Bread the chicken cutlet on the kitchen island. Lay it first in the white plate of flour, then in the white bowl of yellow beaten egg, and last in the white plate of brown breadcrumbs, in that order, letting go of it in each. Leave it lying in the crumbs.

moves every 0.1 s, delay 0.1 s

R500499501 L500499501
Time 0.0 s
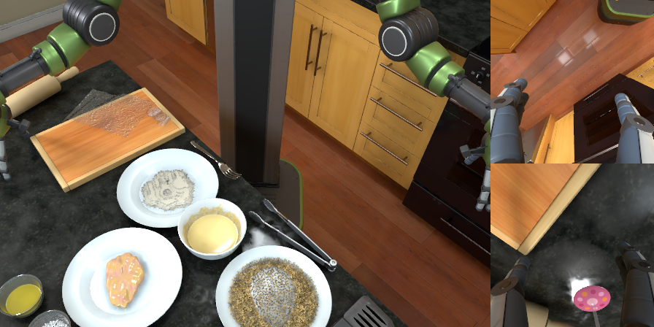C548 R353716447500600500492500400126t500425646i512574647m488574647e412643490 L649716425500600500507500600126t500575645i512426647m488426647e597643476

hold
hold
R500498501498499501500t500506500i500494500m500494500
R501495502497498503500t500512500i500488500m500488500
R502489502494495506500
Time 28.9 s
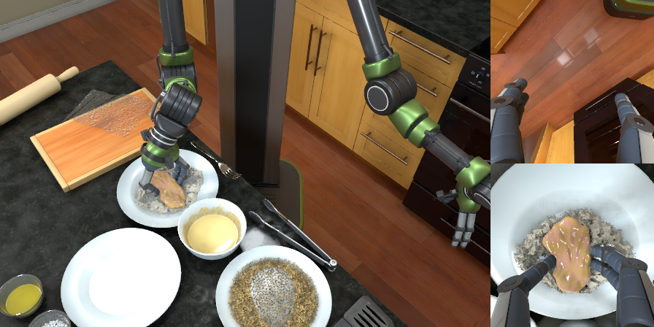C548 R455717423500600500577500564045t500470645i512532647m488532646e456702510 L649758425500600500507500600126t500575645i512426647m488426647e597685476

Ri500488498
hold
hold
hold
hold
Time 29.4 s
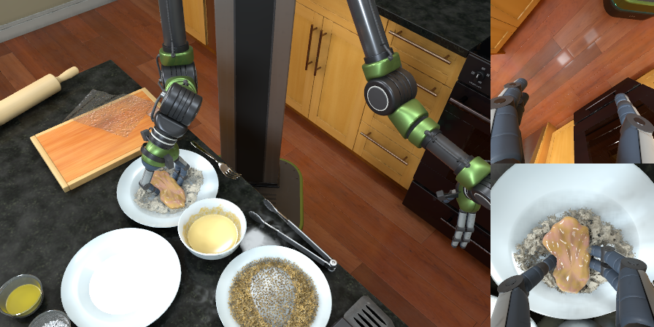C548 R455717423500600500577500564044t500470644i512531647m488531646e456702510 L649758425500600500507500600126t500575645i512426647m488426647e597685476

hold
Rt500511498
Rm500490498
Ri500490498
hold
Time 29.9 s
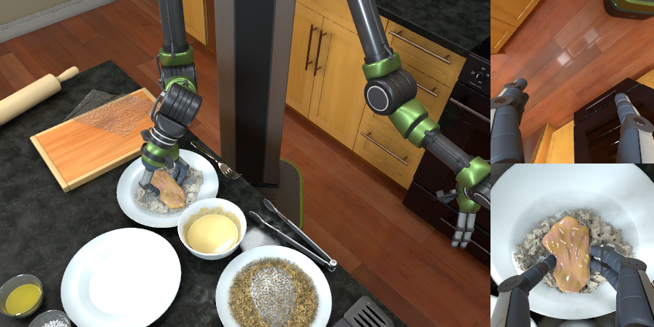C548 R455717423500600500577500564044t500470645i512531647m488531646e456702510 L649758425500600500507500600126t500575645i512426647m488426647e597685476

hold
Rt500511498
hold
hold
hold
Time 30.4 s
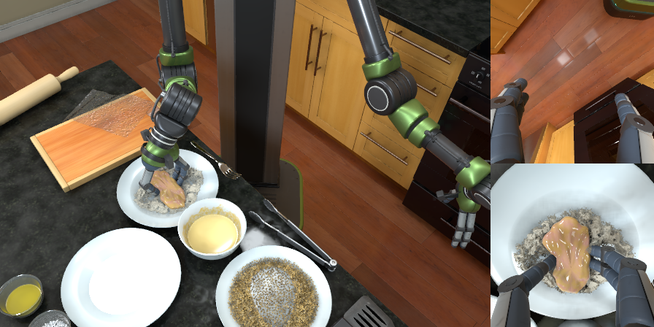C548 R455717423500600500577500564044t500470645i512531647m488531646e456702510 L649758425500600500507500600126t500575645i512426647m488426647e597685476

hold
hold
Rt500510498m500491499
hold
hold
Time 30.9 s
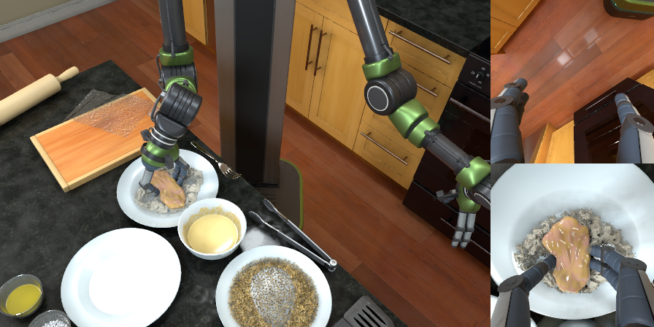C548 R455717423500600500577500564044t500470645i512531647m488531646e456702510 L649758425500600500507500600126t500575645i512426647m488426647e597685476

hold
Ri500491498
hold
hold
hold
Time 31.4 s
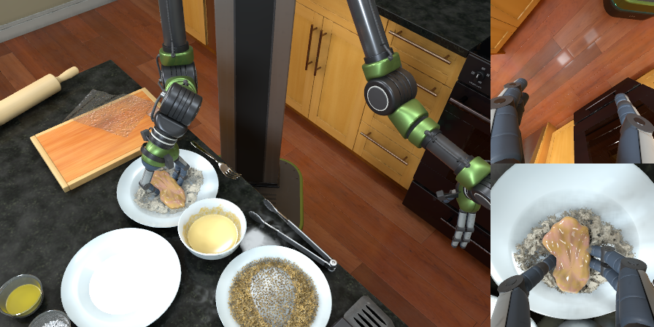C548 R455717423500600500577500564044t500470645i512531647m488531647e456702510 L649758425500600500507500600126t500575645i512426647m488426647e597685476

hold
hold
hold
hold
hold
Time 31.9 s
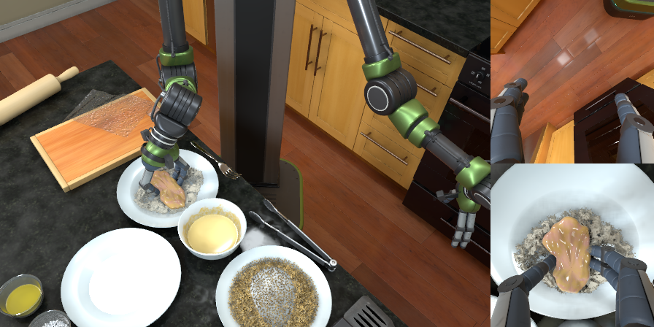C548 R455717423500600500577500564044t500470645i512531647m488531647e456702510 L649758425500600500507500600126t500575645i512426647m488426647e597685476

hold
hold
hold
hold
hold
